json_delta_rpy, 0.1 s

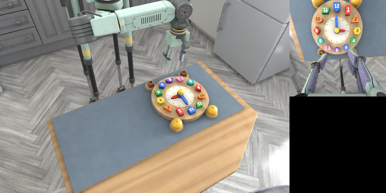R 582 157 200, 0 0 -100, -8 -100 0, 60. Base. Camera 1205 -324 838, -58 31 -75, 47 88 0

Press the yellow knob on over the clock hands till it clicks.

{"done": true}
